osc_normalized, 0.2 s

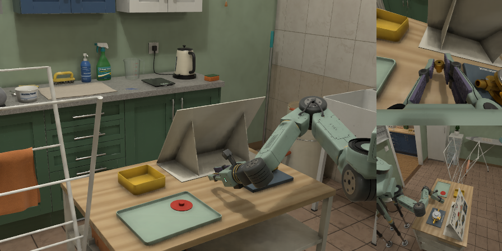R 712 -17 58, 80 -43 -41, -36 -90 26, 22. Base. Camera 95 1178 681, 50 -81 -31, -85 -53 3

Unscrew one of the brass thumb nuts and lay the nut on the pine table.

[0.006, 0.004, -0.067, 0.194, -0.198, -0.120, 0.76, 0.000, 0.000, 0.000]
